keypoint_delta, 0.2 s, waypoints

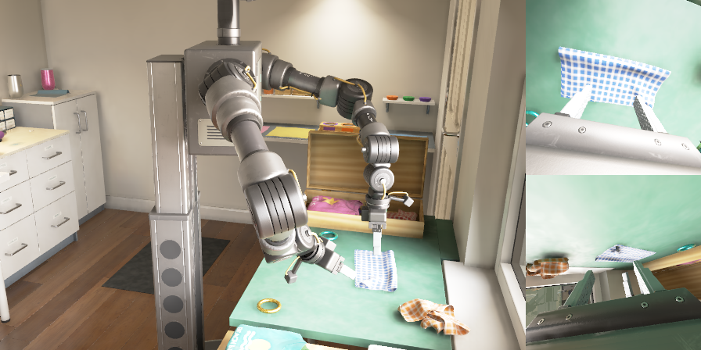R 206 653 1228, 63 62 47, -61 1 79, 70. L 335 660 1388, 5 100 -1, -22 0 -98, 75. Base. Camera 742, 0 31 95, 100 -1 0

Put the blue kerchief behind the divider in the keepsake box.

R500500500 L500506501501500499499500500 B500500500
